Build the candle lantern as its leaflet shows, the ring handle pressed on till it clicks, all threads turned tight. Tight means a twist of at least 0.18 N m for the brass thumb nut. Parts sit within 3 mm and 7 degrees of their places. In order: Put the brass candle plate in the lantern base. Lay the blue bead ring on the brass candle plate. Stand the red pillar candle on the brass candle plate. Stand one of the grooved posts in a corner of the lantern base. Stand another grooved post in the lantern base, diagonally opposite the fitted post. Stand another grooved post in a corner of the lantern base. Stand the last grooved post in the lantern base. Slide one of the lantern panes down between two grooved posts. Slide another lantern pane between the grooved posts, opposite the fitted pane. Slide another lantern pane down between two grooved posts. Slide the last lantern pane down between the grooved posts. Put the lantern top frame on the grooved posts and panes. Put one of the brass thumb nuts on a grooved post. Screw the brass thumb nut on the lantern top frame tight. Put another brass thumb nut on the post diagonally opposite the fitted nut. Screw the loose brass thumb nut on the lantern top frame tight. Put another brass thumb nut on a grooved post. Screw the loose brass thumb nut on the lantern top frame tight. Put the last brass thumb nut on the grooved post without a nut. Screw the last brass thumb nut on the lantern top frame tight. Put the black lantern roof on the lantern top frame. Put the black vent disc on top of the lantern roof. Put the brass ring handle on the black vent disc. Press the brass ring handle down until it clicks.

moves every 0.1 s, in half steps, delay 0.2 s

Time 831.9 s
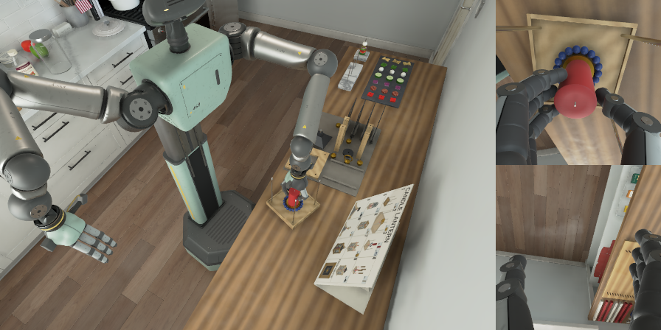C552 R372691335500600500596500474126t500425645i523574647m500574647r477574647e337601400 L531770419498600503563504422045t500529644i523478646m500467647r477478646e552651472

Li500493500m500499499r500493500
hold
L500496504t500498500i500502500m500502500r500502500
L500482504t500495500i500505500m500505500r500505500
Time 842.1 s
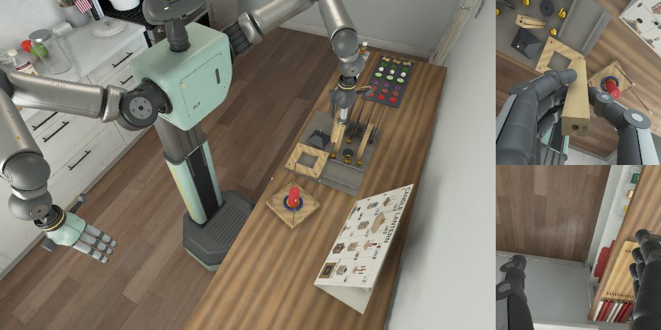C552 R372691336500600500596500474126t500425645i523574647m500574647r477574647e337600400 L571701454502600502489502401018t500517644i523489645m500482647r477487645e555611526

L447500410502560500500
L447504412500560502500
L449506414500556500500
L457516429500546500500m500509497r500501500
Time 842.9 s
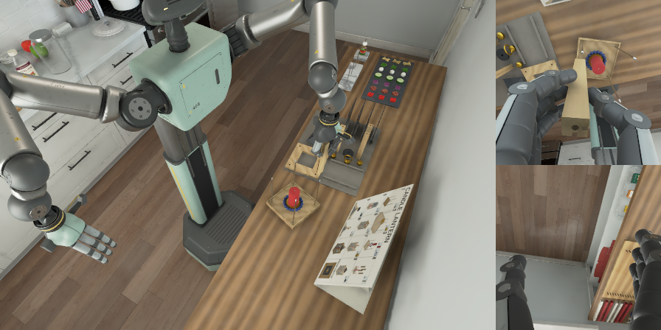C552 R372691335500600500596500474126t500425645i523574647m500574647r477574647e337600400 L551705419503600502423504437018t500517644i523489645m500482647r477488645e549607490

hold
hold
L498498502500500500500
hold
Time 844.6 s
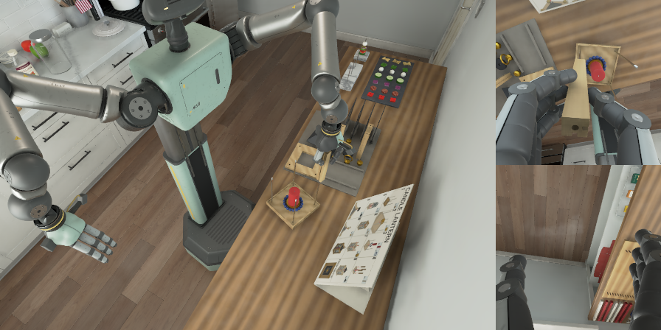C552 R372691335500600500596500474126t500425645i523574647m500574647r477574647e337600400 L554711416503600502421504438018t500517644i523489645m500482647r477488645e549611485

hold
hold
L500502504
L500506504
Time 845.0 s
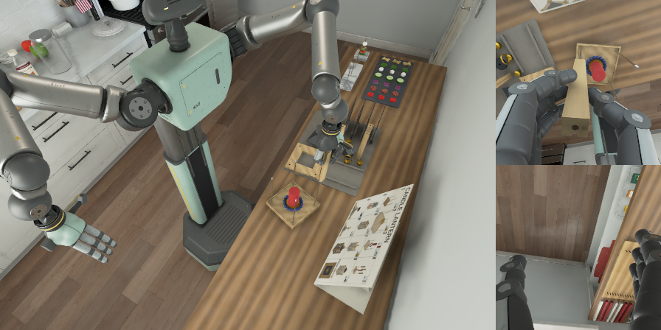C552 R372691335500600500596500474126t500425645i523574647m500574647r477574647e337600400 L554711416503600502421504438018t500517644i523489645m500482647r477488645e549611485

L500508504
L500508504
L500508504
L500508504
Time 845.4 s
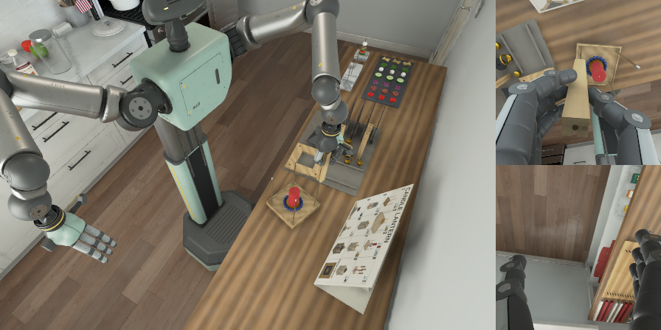C552 R372691335500600500596500474126t500425645i523574647m500574647r477574647e337600400 L554712416503600502421504438018t500517644i523489645m500482647r477488645e549612485

L500506504
hold
hold
hold
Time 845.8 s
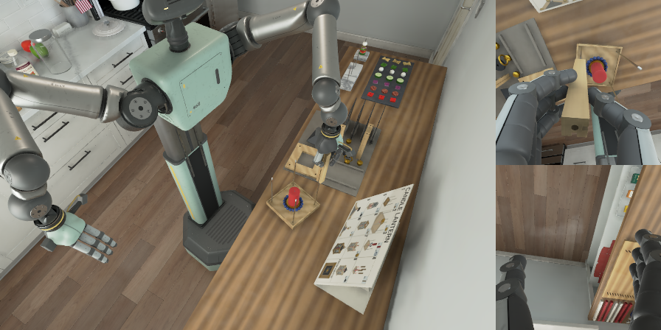C552 R372691335500600500596500474126t500425645i523574647m500574647r477574647e337600400 L554714416503600502421504438018t500517644i523489645m500482647r477488645e550613485

L500514504
L500532504
L500552502
L500568502
L498578504
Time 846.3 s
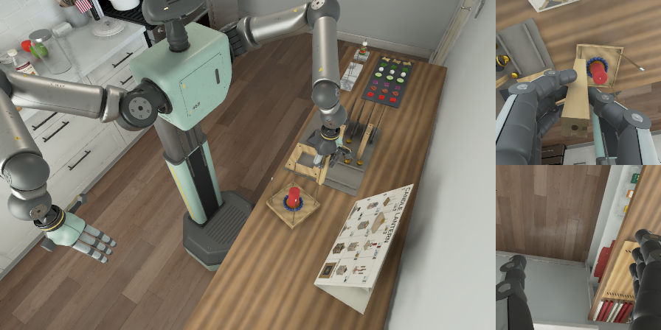C552 R372691335500600500596500474126t500425645i523574647m500574647r477574647e337600400 L554719416503600502421503438017t500517644i523489645m500482647r477488645e551617483

L500580504
L500580504
L498582504
L498580504
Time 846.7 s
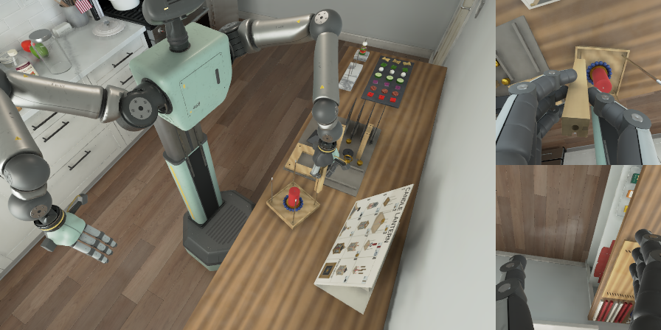C552 R372691335500600500596500474126t500425645i523574647m500574647r477574647e337600400 L554733416503600502421503438018t500518644i523489645m500482647r477488645e553625481

L498576502
L500564504m500510497
L500548504
L500532504
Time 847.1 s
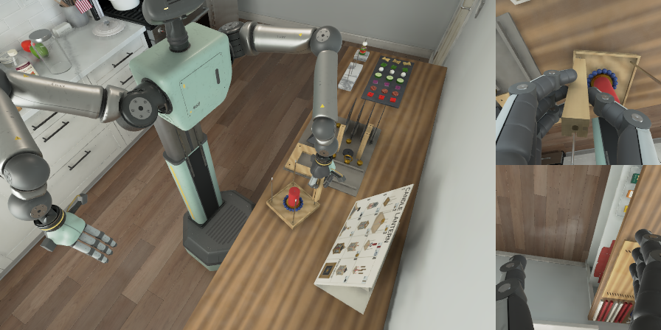C552 R372691335500600500596500474126t500425645i523574647m500574647r477574647e337600400 L553751416503600502421504438018t500517644i523489645m500482647r477488645e554636477

L498520502
L502510502
L504506502e500514498
L506504503e502518500
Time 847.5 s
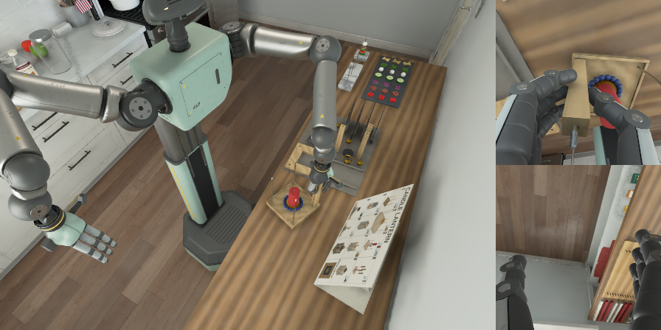C552 R372691335500600500596500474126t500425645i523574647m500574647r477574647e337600400 L553759416503600502421503438017t500518645i523489645m500482647r477488645e554642475

L504504502e504516504
Le502512502
hold
hold
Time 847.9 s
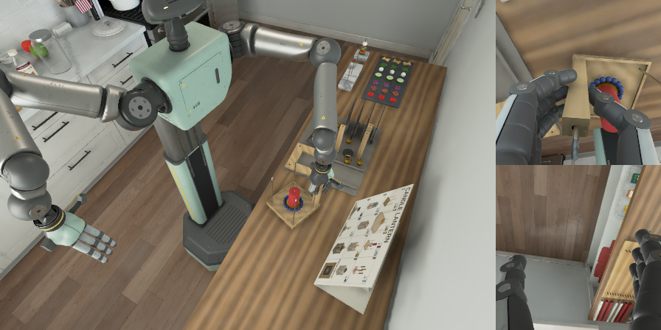C552 R372691335500600500596500474126t500425645i523574647m500574647r477574647e337600400 L554761416503600502421503438017t500518645i523489645m500483647r477488645e554644475

hold
Lt500496499m500507498
Lt500499500m500502499
Lt500501500m500499500
Li500499500r500499500
Lt500501500i500498500m500499500r500498500
Lt500501500m500499500
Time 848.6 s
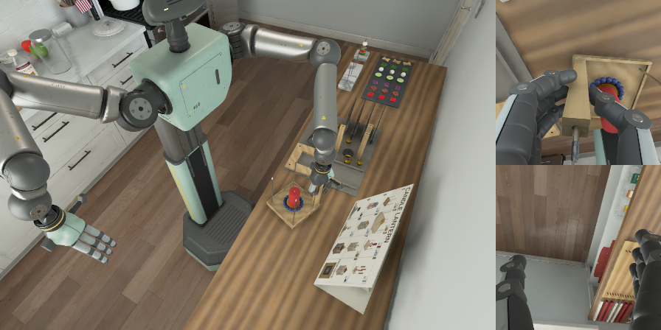C552 R372691335500600500596500474126t500425645i523574647m500574647r477574647e337600400 L554761416503600502421503438020t500519645i523489645m500481647r477488645e555645476

Lt500503500i500496500m500497500r500496500
Lt500507500i500491501m500495500r500492501
Lt500505500i500491501r500492501
Lt500503500i500493501m500498500
Lr500496501
Li500498500m500500499
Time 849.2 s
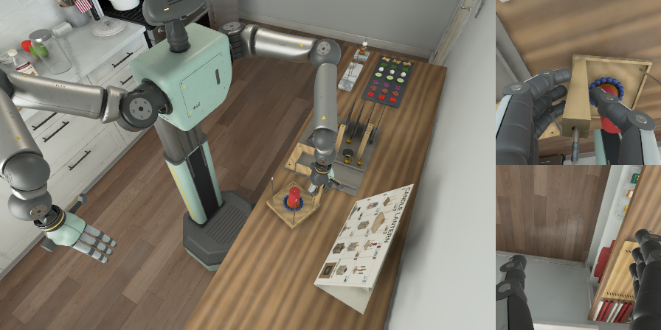C552 R372691335500600500596500474126t500425645i523574647m500574647r477574647e337600400 L554761416503600502421503438029t500524645i523481646m500477647r477481646e555645476

L500496504
L500480504i500499500
L500462502
L500440504
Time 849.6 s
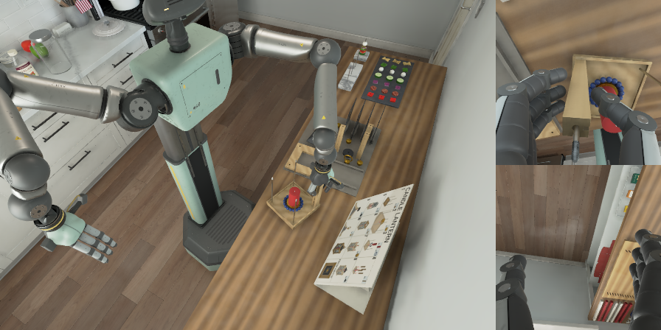C552 R372691335500600500596500474126t500425645i523574647m500574647r477574647e337600400 L554760416503600502421503438030t500525645i523478646m500477646r477477647e555645476

L499424506t500501500i500498500m500499500r500498500
L503416508500498500500t500502500i500497500m500498500
L510416515500492500500r500498500
L528430535500476500500
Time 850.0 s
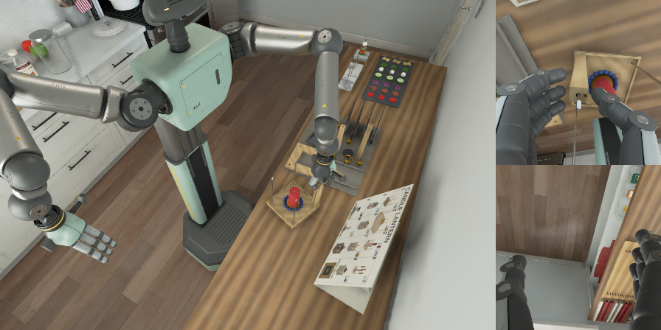C552 R372691335500600500596500474126t500425645i523574647m500574647r477574647e337600400 L554747417503600502421503438031t500525645i523477646m500477646r477477647e555637479

L546446555500462502500
L561474571498452502500
L570494578498444500500
L574506582498442500500
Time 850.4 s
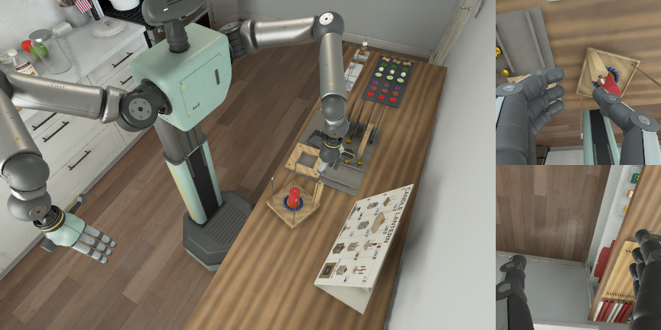C552 R372691335500600500596500474126t500425645i523574647m500574647r477574647e337601400 L562733425502600502436503423034t500527645i523475646m500475646r477475647e557629489

L572510582498442500500e515510564
L572512582498440500500
L572510582498442500500
L570512584498442500500
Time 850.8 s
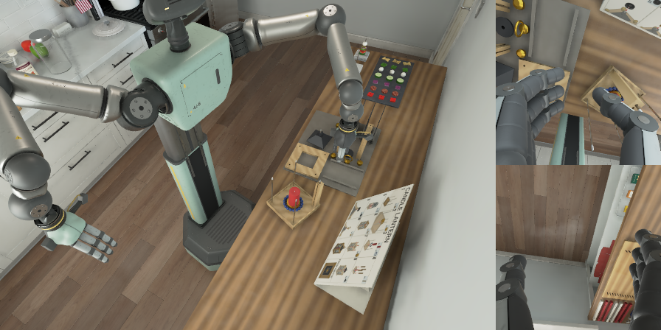C552 R372691336500600500596500474126t500425645i523574647m500574647r477574647e337600400 L580735444502600501480501402034t500527645i523475646m500475646r477475647e563632509

L574512584498440500500
L572512582498442500500
L574510582500442500500
L574510582500440500500
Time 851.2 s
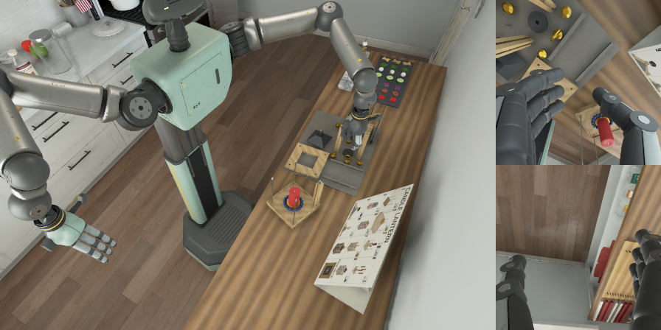C552 R372691336500600500596500474126t500425645i523574647m500574647r477574647e337600400 L593737459501600500519500402034t500527645i523475646m500475646r477475647e564635519

L572510580498440500500
L568512580498442500500
L570510580500444500500
L563508571500450500500e502514500
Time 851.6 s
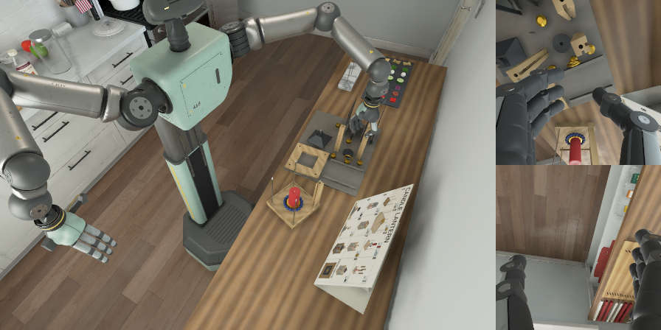C552 R372691336500600500596500474126t500425645i523574647m500574647r477574647e337600400 L609740476500600500560500420034t500527645i523475646m500475646r477475647e564640527

L552508562500456500500e502512496
L538506544500468500500e503510494
L525504529500478500500
L513498513
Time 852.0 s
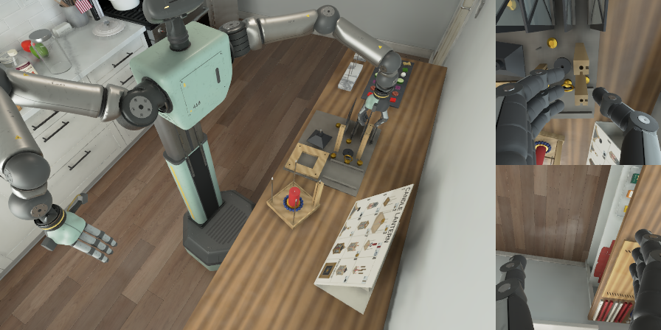C552 R373691336500600500596500474126t500425645i523574647m500574647r477574647e337600400 L623743492500600500585500448034t500527645i523475646m500475646r477475647e564644529

hold
L496498502500500498500
hold
L498498502
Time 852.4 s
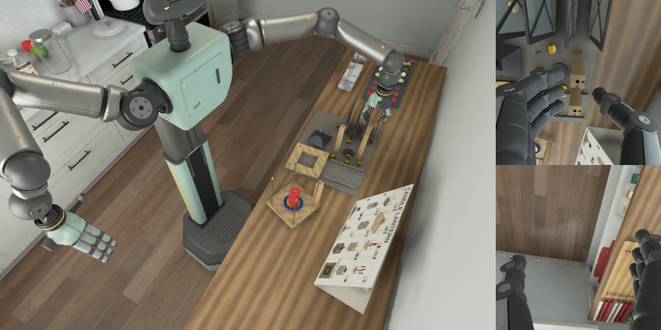C552 R372691336500600500596500474126t500425645i523574647m500574647r477574647e337600400 L625743493500600500588500452034t500527645i523475646m500475646r477475647e564645528

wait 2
L498500500
hold
L496498500
hold
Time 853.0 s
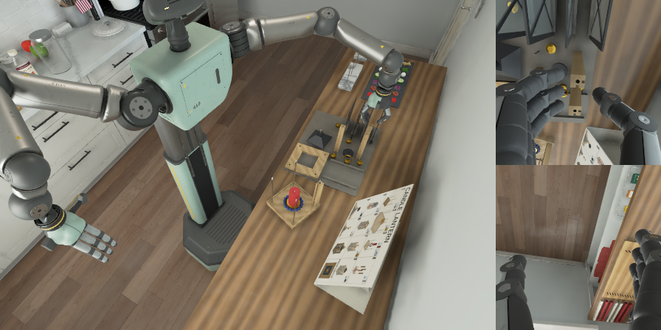C552 R372691336500600500596500474126t500425645i523574647m500574647r477574647e337600400 L625743493500600500588500452034t500527645i523475646m500475646r477475647e564645528

L498498502
hold
L500506502
L498520502500500502500
L498532504
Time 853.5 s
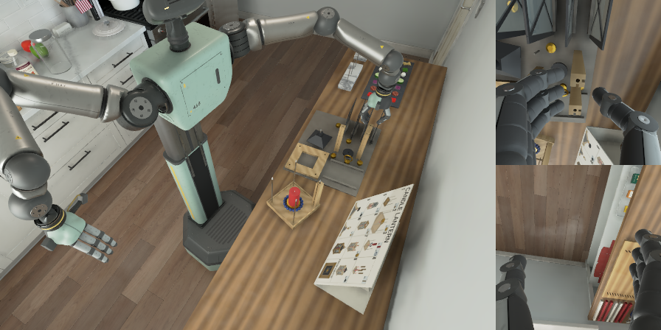C552 R372691336500600500596500474126t500425645i523574647m500574647r477574647e337600400 L624743493500600500588500452034t500527645i523475646m500475646r477475647e564645528

L498542502
L500546502
L498544502
L498542502
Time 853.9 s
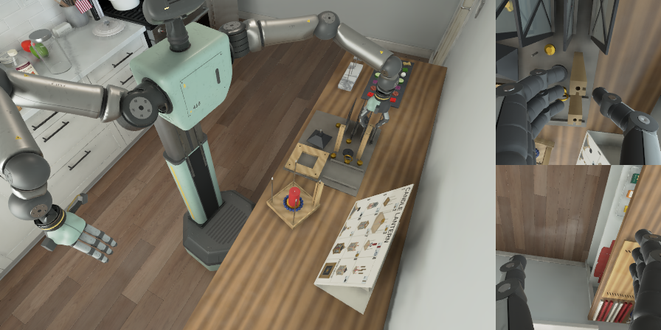C552 R372691336500600500596500474126t500425645i523574647m500574647r477574647e337600400 L624749493499600500588501452034t500527645i523475646m500475646r477475647e564648526

L498544502
L498538502
L498528502
L498516502
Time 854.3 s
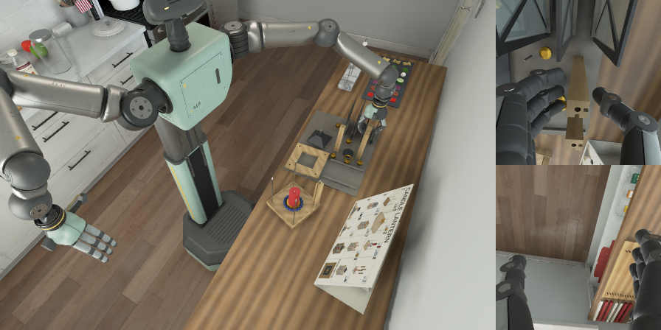C552 R372691336500600500596500474126t500425645i523574647m500574647r477574647e337600400 L624761493499600500588501452034t500527645i523475646m500475646r477475647e565655523

hold
hold
Lt500497500i500501500m500501500r500502500
Lt500494500i500505500m500505500r500506500
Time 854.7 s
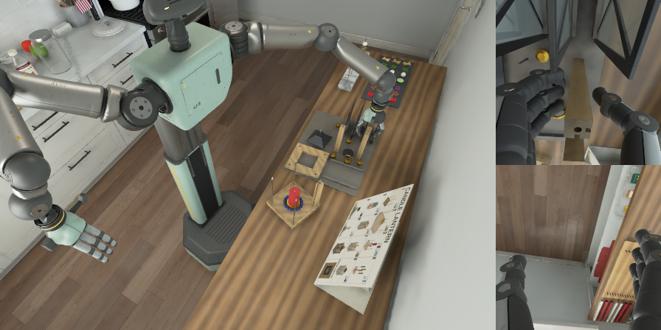C552 R372691336500600500596500474126t500425645i523574647m500574647r477574647e337600400 L624764493499600500588501452034t500527645i523475646m500475646r477475647e565657522

Li500508500m500508500
Lt500494500i500505500m500505500r500506500
Lt500494500i500505500m500505500r500505500
Lt500498499i500501500m500501500r500501499
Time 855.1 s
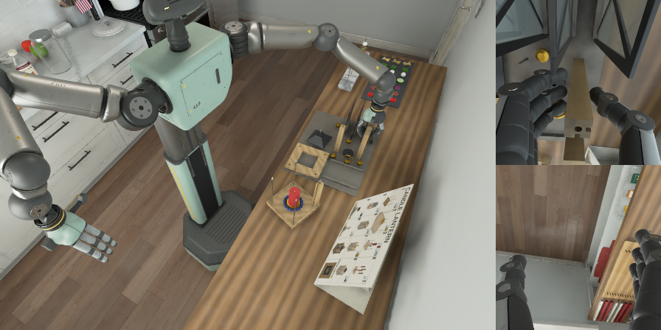C552 R372691336500600500596500474126t500425645i523574647m500574647r477574647e337600400 L624764493499600500588501452023t500521645i523481646m500481646r477481647e565657522

Lt500495498i500502499m500502499r500503499
Lt500493497i500503499m500504499r500503499
hold
Lm500505498
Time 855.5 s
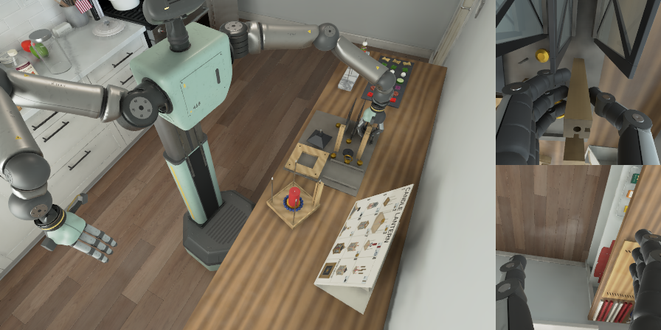C552 R372691336500600500596500474126t500425645i523574647m500574647r477574647e337600400 L624764493499600500588501452019t500518645i523483646m500481646r477483646e565657522

Li500502500m500506499r500502500
Lm500507498
hold
L500496502t500495499
L500480502
L498464502i500501500
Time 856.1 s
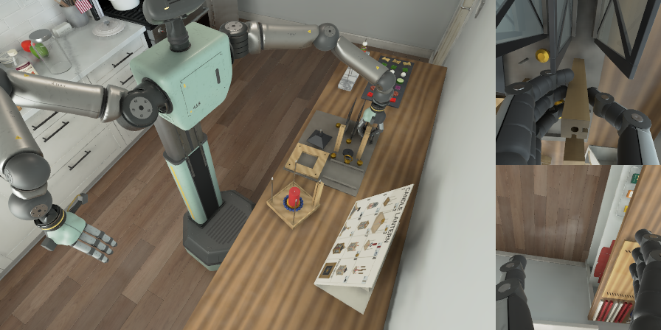C552 R372691336500600500596500474126t500425645i523574647m500574647r477574647e337600400 L624764493499600500588501452018t500517644i523486646m500481647r477487646e565657522

L498448502m500508498r500501500
L498438502
L498434500
L496436502
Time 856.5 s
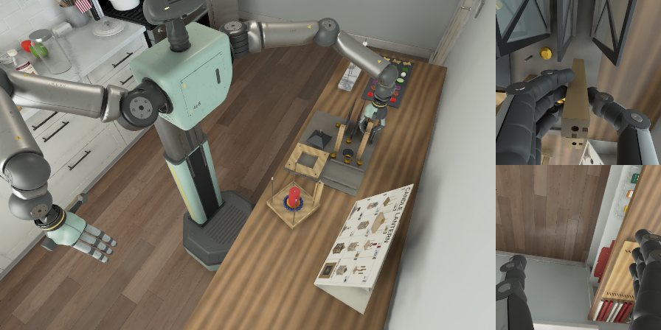C552 R373691336500600500596500474126t500425645i523574647m500574647r477574647e337600400 L625756493499600500588500452018t500517644i523486646m500481647r477487646e565653525

L498436502
L498436502
L498436502
L498436502e496464500
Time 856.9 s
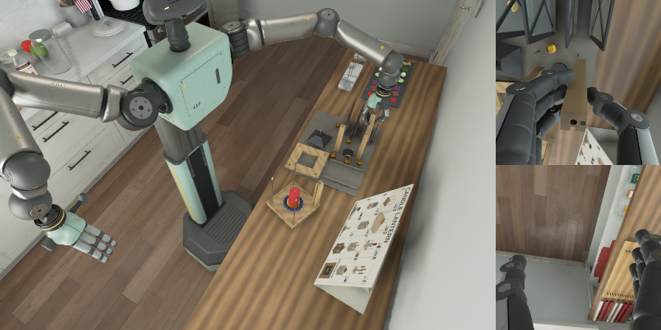C552 R372691336500600500596500474126t500425645i523574647m500574647r477574647e337600400 L624742493500600500588500452018t500517645i523487646m500481647r477488646e564646528

L498436502
L498438502
L496438502
L492438497500498500500
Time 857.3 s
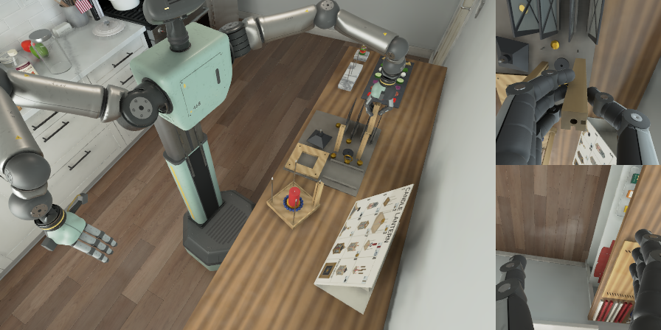C552 R372691336500600500596500474126t500425645i523574647m500574647r477574647e337600400 L625728493500600500588500452018t500517644i523487646m500481647r477488646e563638529

L476446481500492500500
L456458463500486500500e494468503
L436472443500480502500e491470505
L423486431500476502500e494476499
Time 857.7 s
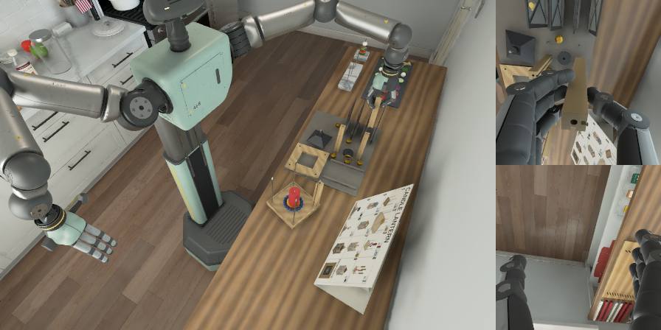C552 R373691336500600500596500474126t500425645i523574647m500574647r477574647e337600400 L621716490500600500589500455018t500517644i523487646m500481647r477488646e562633531

L419494429500474502500e497484494
L419494429500472502500e495480489
L415494431498472502500e496478485
L414492435498472502500e498484482
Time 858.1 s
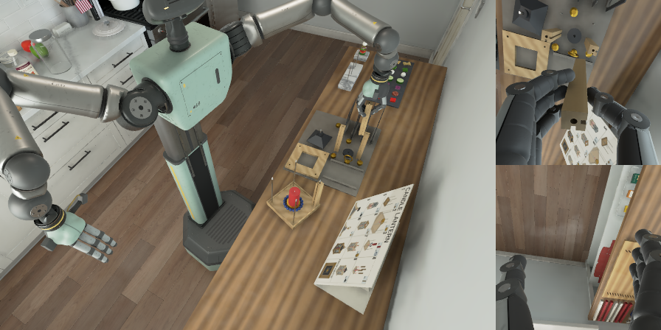C552 R372691336500600500596500474126t500425645i523574647m500574647r477574647e337600400 L605714476499600500596501472018t500517644i523487646m500481647r477488646e560627532

L412494438500472502500e499484476
L412494438500472502500i500501500m500509497e497478470
L410492438498472502500e497482468
L408494440498472502500
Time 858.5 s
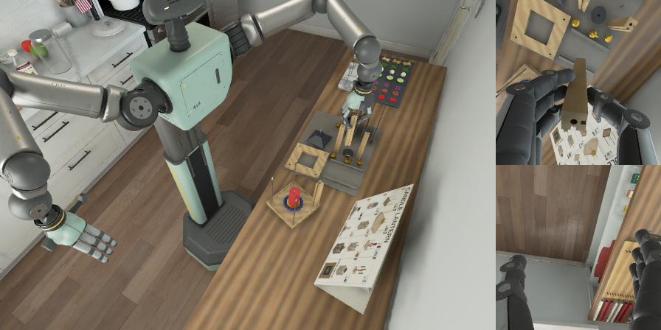C552 R372691336500600500596500474126t500425645i523574647m500574647r477574647e337600400 L587713461499600499600501492018t500517644i523487646m500481647r477488646e560623528

L407494444500472502500
L409494446500474502500e493476453
L407494448498472502500e489472449
L405492450500472502500e491482449
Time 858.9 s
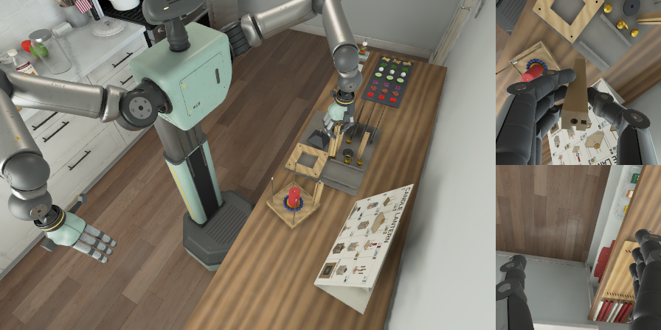C552 R372691336500600500596500474126t500425645i523574647m500574647r477574647e337600400 L565711446499600499599502515017t500517645i523488646m500481647r477488646e559618518

L403494451500472502500e494494445
L402494453500472502500e492496441
L402494455498472502500e488496438
L404494456498472502500e485496436
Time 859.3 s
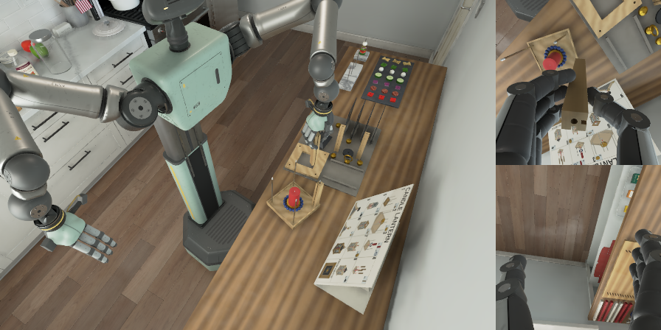C552 R372691335500600500596500474126t500425645i523574647m500574647r477574647e337600400 L544710435498600499594502535017t500517645i523488646m500481647r477488646e557616506

L402494457500472502500e481498430
L402492461500474502500e479498431
L411494466500476502500e478498437
L425494472498478502500e478498445
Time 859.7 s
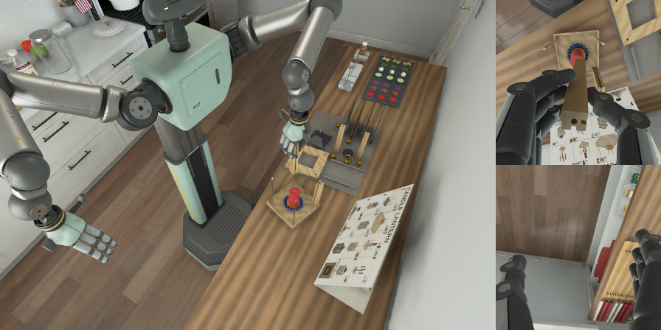C552 R372691335500600500596500474126t500425645i523574647m500574647r477574647e337600400 L526709426498600498586502551017t500517645i523488646m500481647r477488646e554615495

L446496480498484502500
L465496490500490502500
L484498498
hold
